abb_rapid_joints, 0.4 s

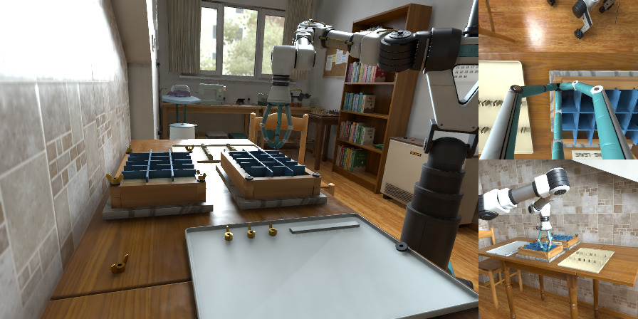R joints 66 122 -79 140 88 -69 5, 248 -528 91, 0 0 -100, 96 26 0, 7, tips 0 -10 198, 9 5 198, -9 5 198. Torso joints 274. Base. Camera 1143 -177 288, -85 -47 -26, -49 87 5
MoveAbsJ [65.8,121.5,-78.7,140.2,88.2,-69.0,5.4], vmax, fine, tool0;
g_MoveTo 7.1;
Set_thumb [0.0,-9.5,197.9];
Set_index [8.8,4.7,198.0];
Set_middle [-9.0,4.9,197.7];
Set_torso [273.6];
Set_base [0.0,0.0,0.0];

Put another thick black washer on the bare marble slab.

MoveAbsJ [65.6,121.3,-79.4,140.3,87.4,-68.3,5.8], vmax, fine, tool0;
g_MoveTo 0.0;
Set_thumb [0.0,-7.1,197.5];
Set_index [4.9,2.7,196.4];
Set_middle [-5.4,3.0,196.3];
Set_base [-0.1,0.1,0.0];
